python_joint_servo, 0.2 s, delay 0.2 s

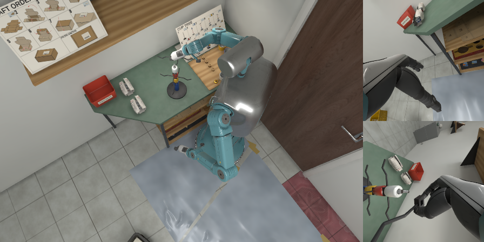R joints 61 24 -54 122 29 -100 8, 476 -94 1193, 40 -37 -84, 67 74 -1, 17, tips 16 26 125, 16 70 125, 6 45 63. L joints -45 40 -5 108 -5 -22 44, 189 360 800, 0 0 -100, -100 0 0, 96, tips 15 12 123, 21 -106 124, 4 -106 125. Torso joints 456. Base. Camera -52 740 2586, 19 -31 -93, -89 -46 -3
right.servo_j([1.065, 0.426, -0.946, 2.137, 0.501, -1.743, 0.134])
right.gripper.move(0.017)
right.move_thumb(0.016, 0.026, 0.125)
right.move_index(0.016, 0.070, 0.125)
right.move_middle(0.006, 0.045, 0.063)
left.servo_j([-0.794, 0.690, -0.091, 1.883, -0.084, -0.388, 0.772])
left.gripper.move(0.096)
left.move_thumb(0.015, 0.012, 0.123)
left.move_index(0.021, -0.106, 0.124)
left.move_middle(0.004, -0.106, 0.125)
torso.move(0.456)
base.move(0.000, 0.000, 0.000)

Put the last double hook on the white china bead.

right.servo_j([1.071, 0.300, -1.096, 2.081, 0.283, -1.834, 0.244])
right.gripper.move(0.001)
right.move_thumb(0.017, 0.038, 0.122)
right.move_index(0.016, 0.058, 0.122)
left.servo_j([-0.794, 0.691, -0.090, 1.882, -0.083, -0.385, 0.772])
